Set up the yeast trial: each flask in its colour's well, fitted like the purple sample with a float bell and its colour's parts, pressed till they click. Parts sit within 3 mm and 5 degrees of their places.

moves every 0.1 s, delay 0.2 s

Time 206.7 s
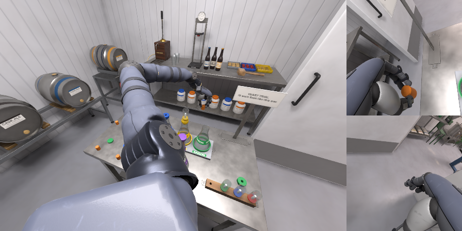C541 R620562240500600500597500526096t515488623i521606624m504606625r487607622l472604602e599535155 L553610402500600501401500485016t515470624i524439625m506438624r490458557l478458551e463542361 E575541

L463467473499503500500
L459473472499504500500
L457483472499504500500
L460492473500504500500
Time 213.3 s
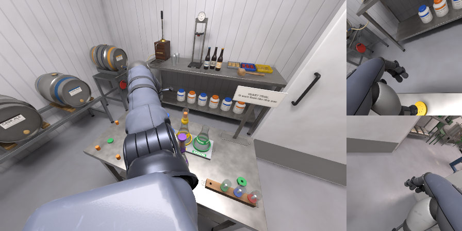C541 R620562240500600500597500526096t515488623i521606624m504606625r487607622l472604602e599535155 L477638451501600500509499400055t515488624i524418625m506418626r490460566l479460559e471543364 E575541

L489519493501484501500
L490522489500486501500
L492524488500490500500
L496522492
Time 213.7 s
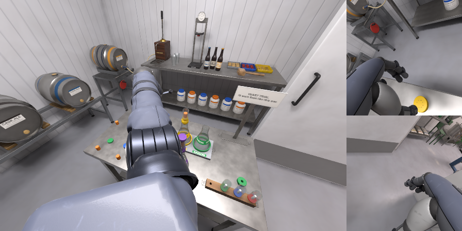C541 R620562240500600500597500526096t515488623i521606624m504606625r487607622l472604602e599535155 L471647450500600500537500407055t515488624i524418625m506418626r490460566l479460559e473549365 E575541

L499516496
L500507499
L500501500
hold
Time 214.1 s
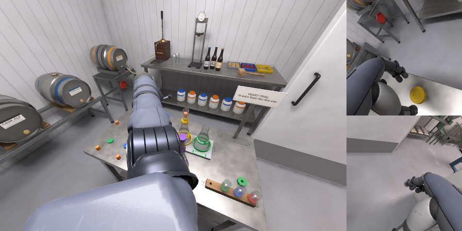C541 R620562240500600500597500526096t515488623i521606624m504606625r487607622l472604602e599535155 L469656447500600500545500411055t515488624i524418625m506418626r490460566l479460559e473555365 E575541

hold
L500508500
L500516500t500498500m500501500
L500522500i500502500m500502500
L500521501t500495500i500504500m500505500
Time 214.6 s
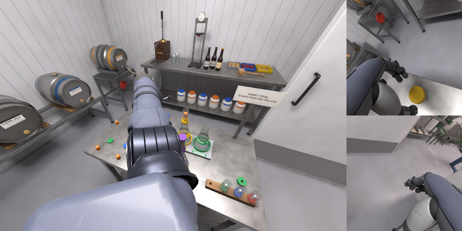C541 R620562240500600500597500526096t515488623i521606624m504606625r487607622l472604602e599535155 L469657447500600500545500411055t515488624i524418625m506418626r490460566l479460559e473557365 E575541

L500518500t500488500i500512500m500512500
L500511500i500512500m500513499
L500505499t500490500i500511500m500506499
Lt500502500i500501500
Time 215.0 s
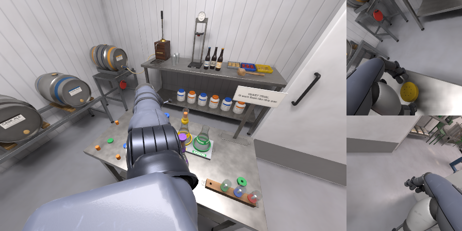C541 R620562240500600500597500526096t515488623i521606624m504606625r487607622l472604602e599535155 L469667447500600500545500411044t515483624i524423625m506424626r490460566l479460559e472567364 E575541

Lt500497499i499501499m500503499
Lt501492498i499503499m500505499r500500497l500500498
Lm500504499l501500497
Lr500500497
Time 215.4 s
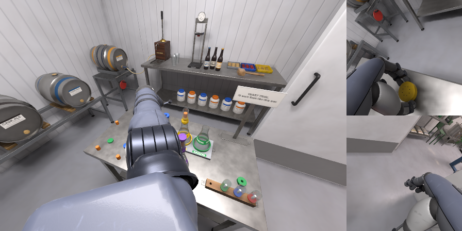C541 R620562240500600500597500526096t515488623i521606624m504606625r487607622l472604602e599535155 L469668447500600500545500411035t515479624i524429626m506429625r490460566l479460559e472568364 E575541

L500499500t501491498i499504499m500505499r500500497l501499498
L500491501500501500500r500500497l500500498
L501480501500502500500t500490498i499506499m500506499r500500497l500500498
L506465499500506500500t500489498r500500497l500500498
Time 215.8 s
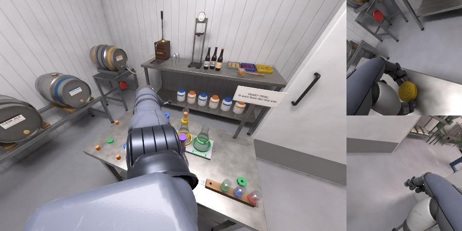C541 R620562240500600500597500526096t515488623i521606624m504606625r487607622l472604602e599535155 L469668447500600500545500411034t515478624i524429625m506429625r490460562l479460556e472568364 E575541

L513456496500510500500
L520451493500512500500m500506498r500499498l500499498e514442501
L525452490500513500500l500499498
L530453489499514500500r499499498
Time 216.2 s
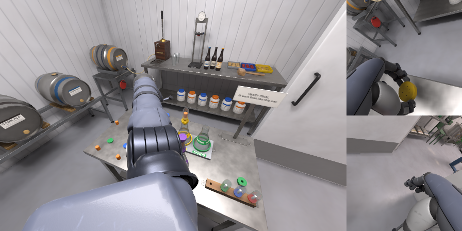C541 R620562240500600500597500526096t515488623i521606624m504606625r487607622l472604602e599535155 L472655446500600500537500407033t515478624i523430625m506430626r491460559l479460554e473552365 E575541

L531455488499515500500r499499499l500499499
L532457486500516500500
L533458484500516500500
L534459482499517500500i500505499r500498499
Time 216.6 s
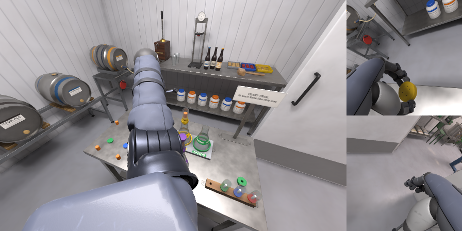C541 R620562240500600500597500526096t515488623i521606624m504606625r487607622l472604602e599535155 L483635442500600500517500402033t515478624i523430625m506430625r490459557l478459552e479530363 E575541

L533460481499518499500
L530463479499519499500
L527466478500519500500
L524469478500519500500
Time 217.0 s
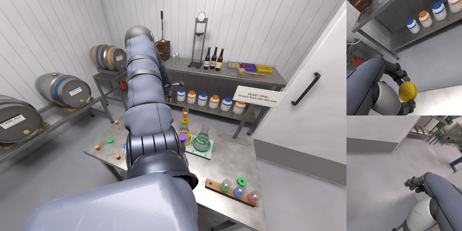C541 R620562240500600500597500526096t515488623i521606624m504606625r487607622l472604602e599535155 L497617435500600500492500400033t515478624i524430625m506430625r490457556l478458551e476515356 E575541

L522471477499519500500
L519474476499520499500
L517476475500520499500
L515479474500519500500
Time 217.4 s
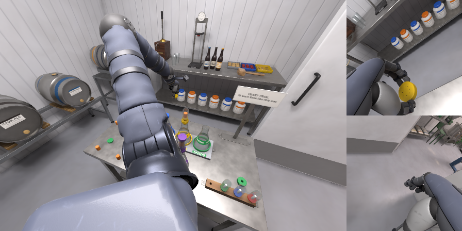C541 R620562240500600500597500526096t515488623i521606624m504606625r487607622l472604602e599535155 L508604425500600500465500406033t515478624i524430625m506430625r490457556l478458551e463510348 E575541

L514481473499519500500
L512484472499519500500
L511487470500520500500
L509490468500520500500
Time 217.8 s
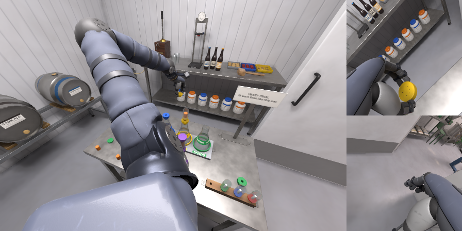C541 R620562240500600500597500526096t515488623i521606624m504606625r487607622l472604602e599535155 L515594414500600500440500420033t515478624i524430625m506430625r490457556l478458551e450513342 E575541

L508491467500519500500
L507494466499519500500
L507497464499519500500
L506500464499519500500e487511493
